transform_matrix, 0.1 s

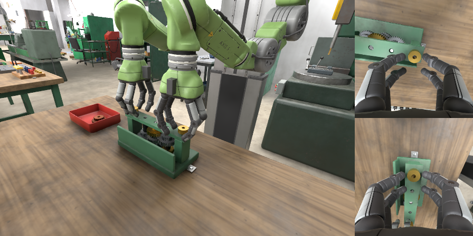R 505 -87 962, 0 0 -100, -100 -9 0, 35, tips 18 -25 147, 18 25 147, -18 24 146, -18 -25 146. L 528 93 963, 0 0 -100, -12 99 0, 34, tips 19 25 147, 18 -25 146, -18 -25 147, -18 25 147. Base. Camera 832 311 1176, -72 -54 -44, -61 79 3
right matrix: 0.095 -0.995 0.000 0.505 -0.995 -0.095 -0.003 -0.087 0.003 0.001 -1.000 0.962; gripper: 0.035; thumb: 0.018 -0.025 0.147; index: 0.018 0.025 0.147; middle: -0.018 0.024 0.146; ring: -0.018 -0.025 0.146
left matrix: -0.993 -0.121 0.001 0.528 -0.121 0.993 -0.003 0.093 -0.001 -0.003 -1.000 0.963; gripper: 0.034; thumb: 0.019 0.025 0.147; index: 0.018 -0.025 0.146; middle: -0.018 -0.025 0.147; ring: -0.018 0.025 0.147
base: 0.000 0.000 0.000

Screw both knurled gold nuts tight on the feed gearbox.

right matrix: 0.559 -0.829 0.000 0.497 -0.829 -0.559 -0.003 -0.091 0.002 0.002 -1.000 0.962; gripper: 0.034
left matrix: -0.815 -0.580 -0.003 0.525 -0.580 0.815 -0.002 0.101 0.004 0.000 -1.000 0.962; index: 0.018 -0.026 0.147; middle: -0.018 -0.024 0.146; ring: -0.018 0.024 0.146
